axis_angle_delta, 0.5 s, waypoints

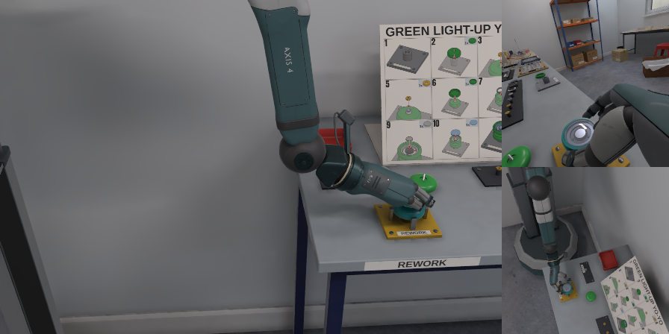R 672 -77 63, 65 43 -63, 55 -83 0, 37, tips 15 11 125, 16 81 126, 6 44 74. Camera 263 -808 627, 14 83 -53, 98 -17 -2

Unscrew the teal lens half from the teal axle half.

position: 0.2 0.1 0.1; rotation: -0.58 0.64 0.50 19.1; gripper: 1.9; thumb: 0.1 1.1 -0.1; index: 0.0 -1.1 -0.1; middle: 0.0 0.0 -0.2
